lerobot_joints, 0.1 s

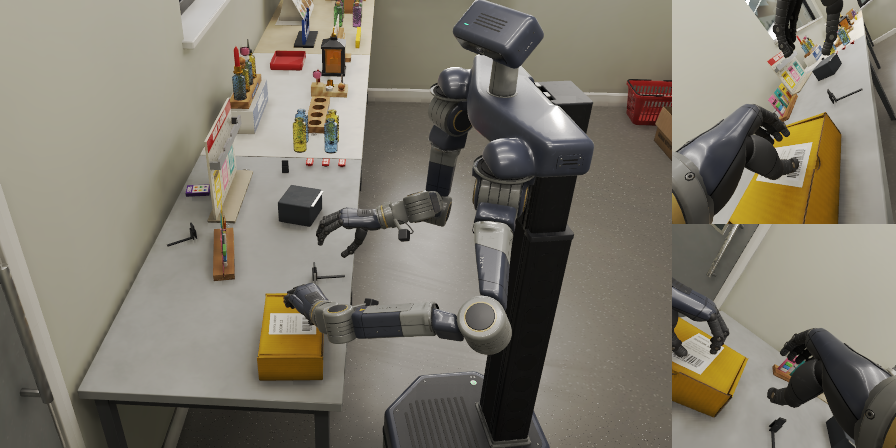R joints -20 7 -44 112 -59 -83 58, 423 18 203, 57 -5 -82, 82 -7 57, 56, tips 15 11 125, 21 82 125, 4 82 125, -13 83 121, -27 84 109. L joints 66 61 -103 79 -44 45 90, 500 149 109, 19 -46 -87, -33 80 -50, 36, tips 16 -20 125, 21 -71 126, 4 -71 125, -13 -71 122, -27 -74 109. Torso joints 632. Base. Camera 545 1393 1172, -8 -83 -55, -100 10 -1
{"right_j1.pos": -19.7, "right_j2.pos": 7.3, "right_j3.pos": -44.1, "right_j4.pos": 112.5, "right_j5.pos": -59.5, "right_j6.pos": -82.7, "right_j7.pos": 57.7, "right_grip.pos": 59, "right_thumb_x.pos": 15.1, "right_thumb_y.pos": 10.8, "right_thumb_z.pos": 124.8, "right_index_x.pos": 21.0, "right_index_y.pos": 81.8, "right_index_z.pos": 125.4, "right_middle_x.pos": 3.5, "right_middle_y.pos": 82.4, "right_middle_z.pos": 125.2, "right_ring_x.pos": -12.8, "right_ring_y.pos": 82.8, "right_ring_z.pos": 121.2, "right_little_x.pos": -27.2, "right_little_y.pos": 84.4, "right_little_z.pos": 109.1, "left_j1.pos": 65.9, "left_j2.pos": 60.8, "left_j3.pos": -102.8, "left_j4.pos": 79.1, "left_j5.pos": -44.1, "left_j6.pos": 44.5, "left_j7.pos": 89.9, "left_grip.pos": 38, "left_thumb_x.pos": 15.9, "left_thumb_y.pos": -19.8, "left_thumb_z.pos": 125.1, "left_index_x.pos": 21.2, "left_index_y.pos": -71.2, "left_index_z.pos": 125.9, "left_middle_x.pos": 4.2, "left_middle_y.pos": -71.2, "left_middle_z.pos": 125.5, "left_ring_x.pos": -12.7, "left_ring_y.pos": -71.1, "left_ring_z.pos": 121.6, "left_little_x.pos": -27.4, "left_little_y.pos": -73.6, "left_little_z.pos": 109.4, "t1.pos": 631.5, "forward.pos": 0.0, "left.pos": 0.0, "turn_left.pos": 0.0}

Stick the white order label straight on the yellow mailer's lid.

{"right_j1.pos": -19.7, "right_j2.pos": 7.3, "right_j3.pos": -44.1, "right_j4.pos": 112.5, "right_j5.pos": -59.5, "right_j6.pos": -82.8, "right_j7.pos": 57.7, "right_grip.pos": 59, "right_thumb_x.pos": 14.9, "right_thumb_y.pos": 10.6, "right_thumb_z.pos": 124.5, "right_index_x.pos": 21.0, "right_index_y.pos": 82.0, "right_index_z.pos": 125.4, "right_middle_x.pos": 3.6, "right_middle_y.pos": 81.9, "right_middle_z.pos": 125.3, "right_ring_x.pos": -12.9, "right_ring_y.pos": 82.9, "right_ring_z.pos": 121.2, "right_little_x.pos": -27.5, "right_little_y.pos": 84.2, "right_little_z.pos": 109.0, "left_j1.pos": 68.8, "left_j2.pos": 64.1, "left_j3.pos": -101.7, "left_j4.pos": 80.7, "left_j5.pos": -42.6, "left_j6.pos": 47.8, "left_j7.pos": 91.1, "left_grip.pos": 62, "left_thumb_x.pos": 14.9, "left_thumb_y.pos": -8.8, "left_thumb_z.pos": 125.1, "left_index_x.pos": 21.2, "left_index_y.pos": -84.2, "left_index_z.pos": 125.9, "left_middle_x.pos": 4.2, "left_middle_y.pos": -84.2, "left_middle_z.pos": 125.5, "left_ring_x.pos": -12.7, "left_ring_y.pos": -83.4, "left_ring_z.pos": 121.5, "left_little_x.pos": -27.4, "left_little_y.pos": -86.6, "left_little_z.pos": 109.4, "t1.pos": 631.6, "forward.pos": 0.1, "left.pos": 0.1, "turn_left.pos": 0.0}
